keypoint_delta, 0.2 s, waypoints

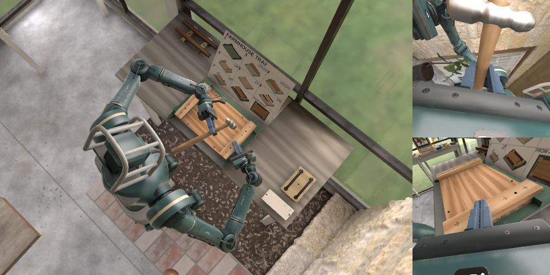R 36 1676 447, -39 29 87, 91 -1 41, 1. L -61 1503 457, 26 -8 -96, -32 -95 0, 23. Base. Camera 1744, -6 96 28, 100 6 0

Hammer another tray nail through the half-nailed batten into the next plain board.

R499507500504503501496504497 L502500501506520499492479499 B500500500
